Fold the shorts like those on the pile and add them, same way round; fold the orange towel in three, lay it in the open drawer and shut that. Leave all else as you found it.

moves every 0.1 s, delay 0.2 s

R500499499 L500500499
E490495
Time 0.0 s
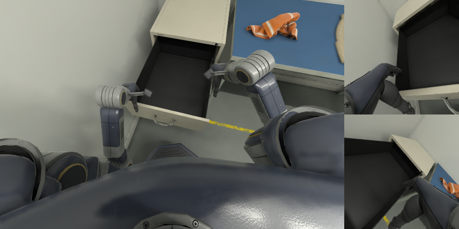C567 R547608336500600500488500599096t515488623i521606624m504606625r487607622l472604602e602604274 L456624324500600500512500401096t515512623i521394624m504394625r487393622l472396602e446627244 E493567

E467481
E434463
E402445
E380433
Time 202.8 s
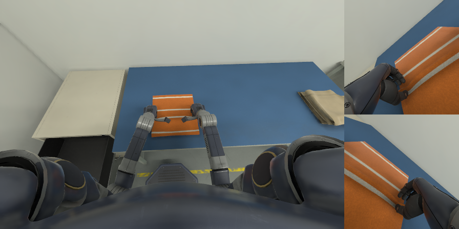C560 R536665347498598518493482598020t515529624i521563625m504564625r488564621l472565609e549628235 L473665343499598517503517402021t514473624i521437625m504436626r488436622l472434609e451629233 E497560

R500500501t499489500i500505500m500505500r500505500l500505500 L500500502t499508500i500495500m500495500r500495500l500495500
R500500501t499491500m500504500r500504500l500504500 L499500502t499507500i500496500l500496500
R500500501t500491500i500505500m500505500r500505500l500505500 L499499502t500507500i500495500m500495500r500495500l500495500
R500500501 L500499502
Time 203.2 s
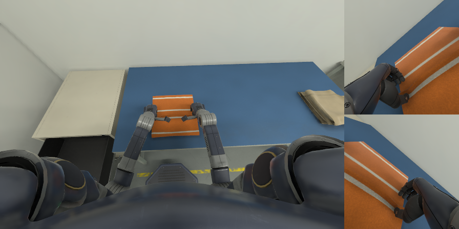C560 R536665348498598518493482598035t515519624i521569625m504569625r488570622l472571609e550628236 L473665344499599517503517402035t514481624i521431625m504431625r488430622l472428610e449629235 E497560

R500500501
R500500501t499496501 L500500500t500502500
Rt499498501 Lt500501500
Rt499500501 Lt500499500
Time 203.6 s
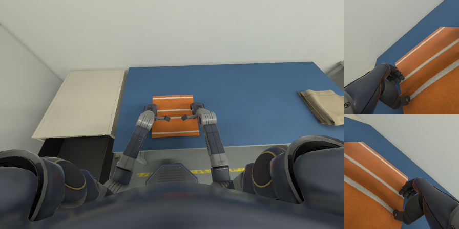C560 R536665349498598518493482598044t515515624i521573625m504573625r488574622l472575609e551628238 L473665345499599517503517402043t515485624i521427625m504427625r488426622l472424610e447629237 E497560

Rt499501501 Lt500498500
R500499499t499502500 L500499500t500497501
R500494499t499503500 L500493500
R500488500 L501487500t500497501
R500484500500500500500t500503500 L501484499t500497500
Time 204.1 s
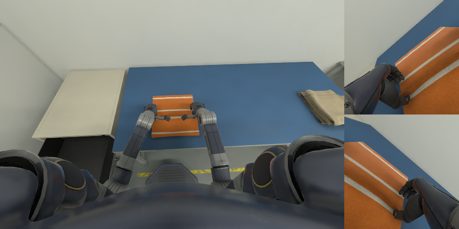C560 R536664349498598517493483598042t515516625i521573625m504573625r488574622l472575609e551628238 L472664345499599517503517402041t515483624i521427625m504427625r488426622l472424610e447629237 E497560

R499482501 L500482501500500500500
R499481507499500500500t501502500 L499481507499500500500e475498525
R500481514498500499500 L499482513498500500500
R499486520497501499500 L497488520497500500500
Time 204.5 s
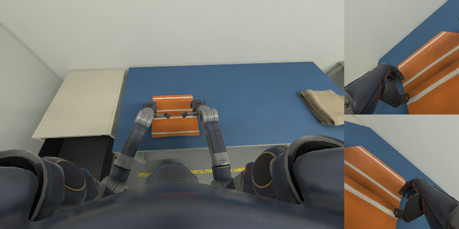C560 R535658350498599517493483598039t514519625i521573625m504573625r488574622l472575609e552629240 L473657346499599517503517402038t515480625i521427625m504427625r488426622l472424610e444629240 E497560

R498492523497501500500t500502500i500499500m500499500r500499500 L499492524496500500500t500499500i500501500m500501500r500501500l500501500
R499497525497500500500t500501500e519495537 L499495525496500500500
R499499525496500500500t500501500l501499500 L499498525497499499500
R500501526496501500500t500501500 L498501526497499499500r500501500
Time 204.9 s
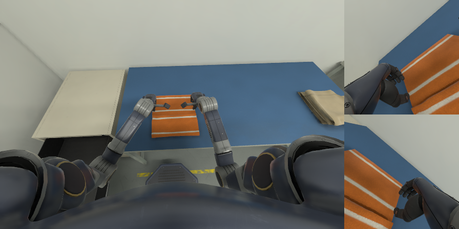C560 R535653358499599513494487599038t515521625i521573625m504573625r488573622l472575609e559629253 L472653355499599512503512401037t515479625i521427625m504427625r488426622l472424610e431626257 E497560

R499502527497501500500r500499500 L498502527497500500500t500498500r500501500l500501500
R499502527497500500500t500501500i500499500m500499500l500499500 L498502527496500500500t500499500i500501500m500501500
R498502526497500500500 L498502525496499499500
R499503523497501500500 L498503523
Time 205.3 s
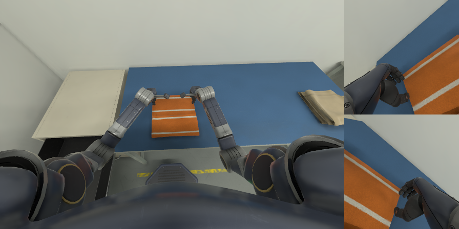C560 R534654370500600507494493600036t515521625i521572625m504572625r488572622l473575609e565625269 L471654366499600506504506400035t515478625i521428625m504428625r488427622l472425610e427620272 E497560

R499504521498501500500 L499504521499500500500
R499506518499500500500 L499506518498500500500e502487520
R499508516499500500500 L499508516e502488518
R499508514499500500500 L499508514499500500500
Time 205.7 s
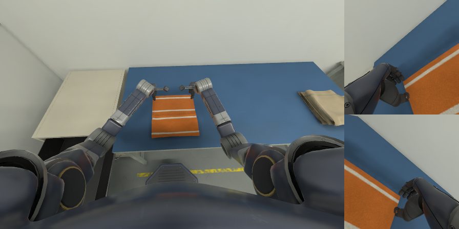C560 R534656380500600502495498600035t515522625i521571625m504571625r488572622l473574609e566620281 L471656376500600502505502400034t515478625i521429625m504428625r488428622l472426610e428614282 E497560

R499507511499500500500 L499507511
R500504506 L499503506
hold
hold
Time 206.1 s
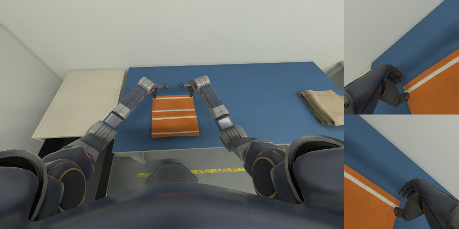C560 R533659386500600500495500600035t515522625i521571625m504571625r488572622l473574609e565616287 L470659382500600500505500400034t515478625i521429625m504428625r488428622l472426610e429610288 E497560

L500499498
hold
L500500499
R500501499 L500502499
R500504498 L500505499
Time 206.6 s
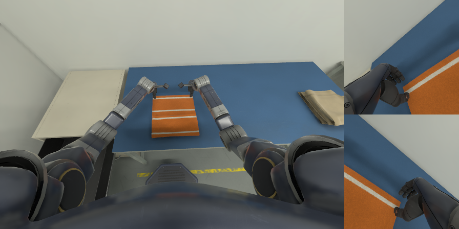C560 R533659386500600500495500600035t515522625i521571625m504571625r488572622l473574609e565616288 L470659382500600500505500400034t515478625i521429625m504428625r488428622l472426610e429610288 E497560

R499507498 L500507500
R499509498 L500509500
R499511499 L500511499
R500512499 L501511499
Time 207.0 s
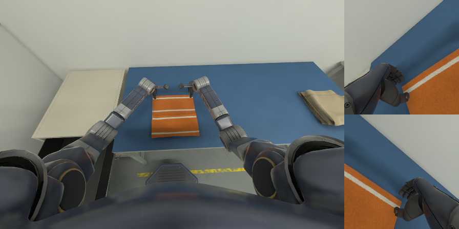C560 R533661386500600500495500600035t515522625i521571625m504571625r488572622l473574609e565616287 L470661382500600500505500400034t515478625i521429625m504428625r488428622l472426610e430610288 E497560

R500510499 L500510499
R500508499 L500508499
R500505498 L500506499
R500504498 L500503499
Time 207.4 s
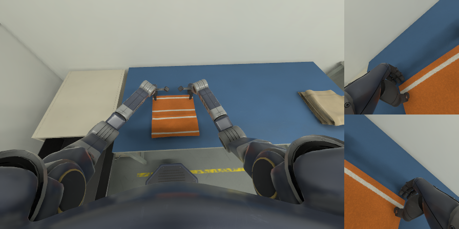C560 R533666386500600500495500600035t515522625i521571625m504571625r488572622l473574609e564617287 L470666383500600500505500400034t515478625i521429625m504428625r488428622l472426610e431610288 E497560

Rt500501500
hold
hold
R500504498t501503500i500499500m500499500r500494500l500494500 L500502498t500497500i500501500m500501500r500506500l500506500
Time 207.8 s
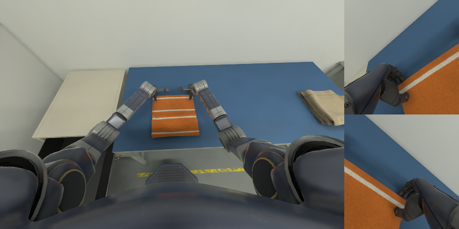C560 R533667387500600500495500600035t515522624i521571625m504571625r488572622l473574609e564617288 L470667383500600500505500400034t515478625i521429625m504428625r488428622l472426610e432610289 E497560

R500504497t501510498i500495499m500497499 Lt501491498i500504499m500503499
Rt501504500i500499500m500499500 L499502497t500497500i500501500m500501500
R500503497t502516497i500493499m500496499r500498500l500498500 L499502497t502485497i500507499m500504499r500503500l501503500
R500503497t503527491i499487497m500493498r500498500l500498500 Lt503475492i499513497m500507498
R500503497t504535485i499481494m500489496r500498500l500498500 L500501498t504466485i499519494m500511496r500502500l500502500
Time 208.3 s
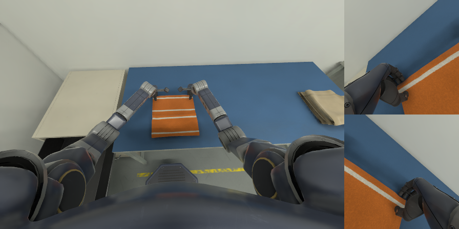C560 R533667386500600500495500600029t515525624i521568625m504569625r488566622l472568609e564617287 L470667383500600500505500400027t515473624i521431625m504430625r488433622l472431610e431611288 E497560

R500502497t503526488i499485495m500490497r500496500l500496500 L500501497t503474488i499516495m500510497r500504500l500503500
R501500497t502517492i500488496r500496500l500496500 L500499497500500500500t502483492r500504500l500504500
R501500496t502516493m501494499r500496500l500496500 L499498497t502484493m500505499r500504500l500504500
R501500496t502517492i500486496m501493499r500496500l500497500 L499499497i500513496m500506499r500504500l500504500
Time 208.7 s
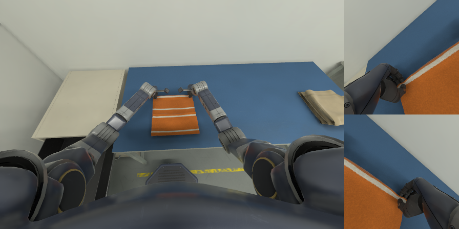C560 R533668385500600500495500600002t516544619i520560623m504562623r488564622l472566609e564617286 L470668381500600500505500400001t517455619i520440623m504438623r488436622l472434610e431611287 E497560

Rt502516492l500497500 L500500497l500503500
R500501497t502518491i499484495m500492498r500497500l500497500 L501500497t502484492i500514495m500507498r500503500l500503500
R500501497m500492498r500497500l500497500 Li500514495
R500501496t502520490i499484494m500491497 L500500497t502481491i500516495m501508498r500502500l500502500
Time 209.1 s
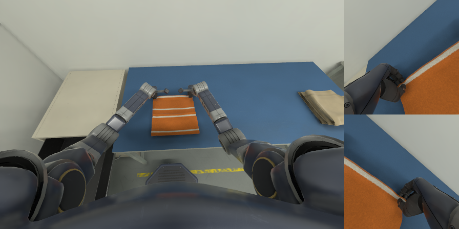C560 R533668384500600500495500600001t517545620i521560624m504561624r488559622l472561609e565618285 L470668381500600500505500400001t517455620i520440624m504439624r488441622l472439610e431612286 E497560

Rt503522489i500483494m500491497l500498500 L500500497t503478489i500517494m501508497
R501501496t503523488i500482493m500491496r500499500 L500500497t503477488i499518493m501509497
Rt503524488i500481493m501490496r500499500 L500500497t502476487i499519492m500510496r500502500l500502500
R500501496r500498500l500499500 L500500497t502476487
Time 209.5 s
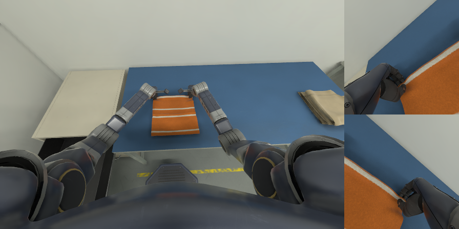C560 R533667384500600501495499600000t516544620i520560625m504560625r488556622l472558609e565618284 L470668380500600500505500400000t517455620i521440625m504440624r488443622l472441610e431612286 E497560

Rt503525487i499480492l500499500 L500500497
R500502497m500489496l500498500 L500500497
R500502497t502525486r500499500 Li499520492r500501500l500501500
Rm500488495
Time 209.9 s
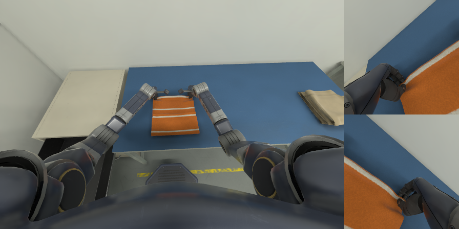C560 R533667383500600501495499600000t518545621i522560625m505560625r488554622l472557609e565619283 L471668379500600500505500400000t517455620i521440625m504442624r488445622l472443610e431613285 E497560

Rt501526486r500499500 Lt502476486
Ri495479492 Lm501509497
Rl501499500 Lt503475487
Rm501490496r500499500 Lm501509496
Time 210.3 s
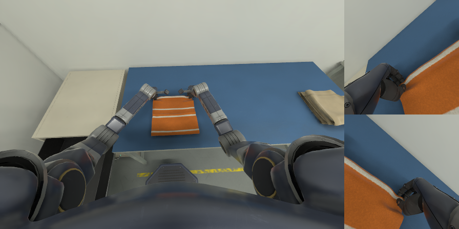C560 R534667383500600501495499600000t519545621i524560625m504557625r488553622l472555609e565619283 L471668379500600500505500400000t517455621i520440625m503442624r488446622l472444610e431613285 E497560

Rt502526486i500477491 Lt503475486i500521492m501510496r500501500l500501500
Rr500499500l500499500 Lt503474486
Rt502527485r500499500 Li499522491
Rl500499500 Lm501509496r500501500l500501500
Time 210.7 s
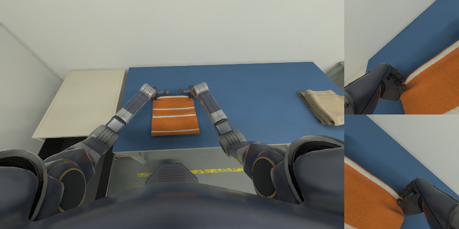C560 R533667383500600501495499600000t518545621i515560626m504555624r488552622l473554609e565619283 L471668379500600500505500400000t518455621i522440625m504442625r488446622l472445610e431613285 E497560

Rt502527485m501491496r500499500 Lt500473485i495522491r500502500l500501500
Lm500508497
Ll501501500
Ri504476490l500499500
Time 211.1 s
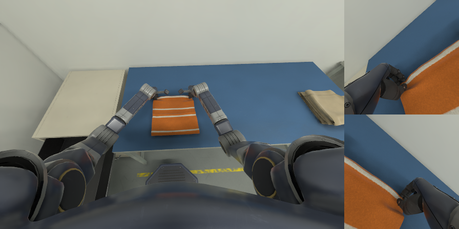C560 R533667383500600501495499600000t518545621i516560626m504555625r488551622l473553609e565619284 L471667379500600500505500400000t519454621i523440626m505446624r488448622l472446610e431613285 E497560

Lt502472484i499524490l500501500
R500499498500500500500 L499498498501500500500r500501500
R501494496502500500500 L499493496502500500500l500501500
R501489494503500500500 L500488495503500500500
R500485493504500500500 L501484493504500500500m502507497
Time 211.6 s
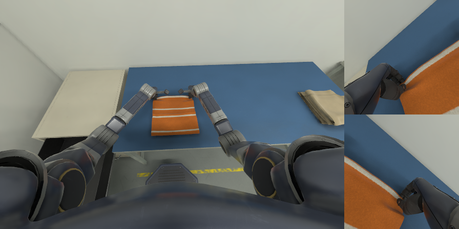C560 R533667383500600501495499600000t518545621i515560626m504555625r488551622l473553609e565619283 L471667379500600500505500400000t517454622i518439626m503447624r488449622l472447610e430613285 E497560

R500483493505500500500 L501483491505500501500
R500484491505500500500 L501484491505500501500
R501484491505500500500 L501485491505500500500e495504491
R501484490505500500500 L501485490505500500500
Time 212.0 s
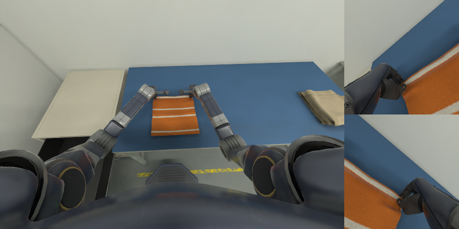C560 R533662380499600507495493600000t518545621i516561626m504555625r488551622l473552609e565621278 L471661376499600506505506400000t518454622i517439626m504447624r488450622l472448610e429615280 E497560

R501484488506499500500 L500485488506500500500
R501484487507499501500 L500484486507501500500
R500484485508498501500 L501484484507502500500
R500484484508498500500t502527485 L501484484508502501500
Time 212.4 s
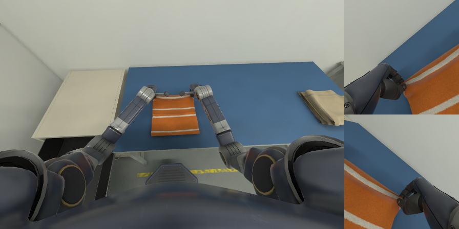C560 R534655376499599515494485599000t518546621i516561626m504555625r488551622l473552609e565624271 L471655373499599515505515401000t518454622i517439626m504447624r488450622l472448610e427618274 E497560

R500486483508498500500 L501486483508502501500
R501487482508498501500 L500487482508502500500
R501489480508499501500r500499500 L500489481508501500500
R501491479508499501500 L501491479508502500500
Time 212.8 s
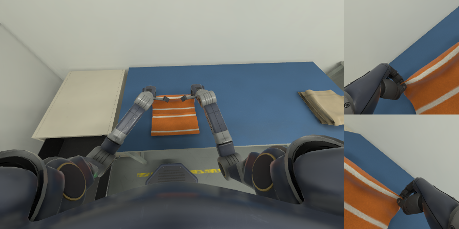C560 R534649371498597525492475596000t518546621i516561626m504555625r488551622l473552609e562627260 L471649367499597525502525403000t518454621i517439626m504447624r488450622l472448610e429623264 E497560

R501493479508498501500 L501494478508502500500m500508496
R502495478508498501500 L501495477508502500500
R502496476508498501500 L502495476509502500500
R501496475508498501500 L502495476509502499500
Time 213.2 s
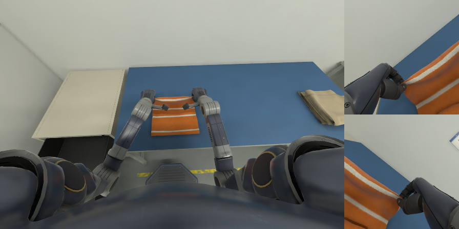C560 R534644363496593537490463592000t518546621i516561626m504555625r488550622l473552609e555629246 L472644360500593536499536407000t519454621i517439626m504447624r488450622l472448610e437628247 E497560

R501497475508498501500e475491464 L502497475509502500500
R501499476509498501500 L501499475508502500500
R501501477508498501500 L499502476507502500500
R500504477506498501500 L499504477507502500500
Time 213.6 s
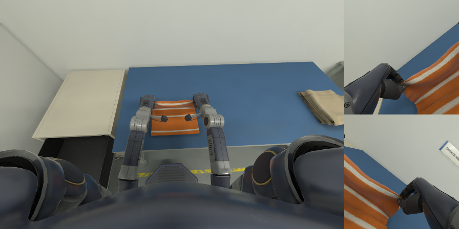C560 R535642353493587549488451586000t518547621i516561626m504555625r488550622l473552609e545626230 L473641349502587550497550413000t518453621i516439626m503447624r488450622l472448610e462626225 E497560

R501507477506498501500 L501508477506501500500
R502510478506498501500i504474490 L501510478505501500500
R502511480505499501500 L501511480505501500500
R501511482504499501500m501490495 L501511483505501500500
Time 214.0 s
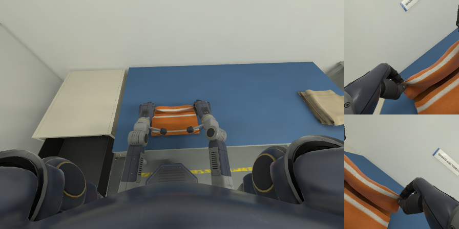C560 R535643343490581558486441580000t519547621i516561626m504555625r488550622l473552609e544621216 L473643339504581558495559419000t518453621i516439626m503447624r488450622l472448610e465620211 E497560

R500512484504499501500t501527485i503474489l500499500 L500512485504501499500
R500512486 L500512486
R501512488502500500500m500490495e545491501 L501512487501500500500
R501512489i502473489r500499500e541492505 L500512489502500500500
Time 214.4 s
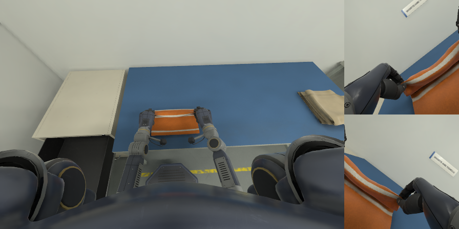C560 R536648336487576563486436575000t519547621i517561627m505555625r488550622l473552609e561617209 L473648332505577564493564424000t518453621i516439626m503447624r488450622l472448610e460617203 E497560

R499512490501500500500e531493507 L500511490
R499512492501500500500t500527484e521494506 L500511492501500500500
R499508494e514496505 L500509494
R499504496501500500500m500492496e507498502 L500505496
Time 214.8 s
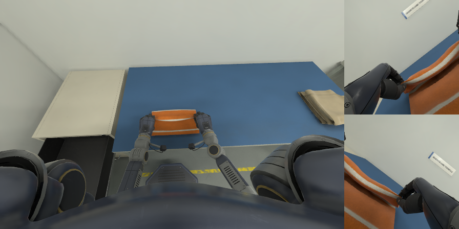C560 R536652332487575565486434574000t520547621i519562627m504553625r488550622l472552609e578614210 L473652328505575566493566425000t518453621i516439626m503447624r488450622l472448610e458615200 E497560

hold
Rl500499500
R500500500
Ri500472488r500499500
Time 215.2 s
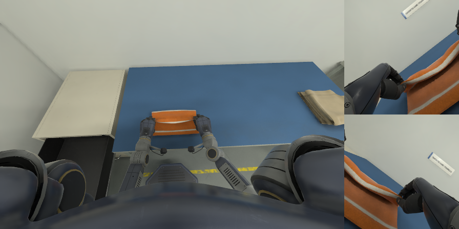C560 R536656330487574566486433573000t521547621i519562627m503550624r488549622l472552609e582613211 L473656326505575566493567426000t518453621i516439626m503447624r488450622l472448610e458614199 E497560

hold
R499500499 L499500500
R499502498 L499503499
R500505497 L500505497
R500506496 L500506496
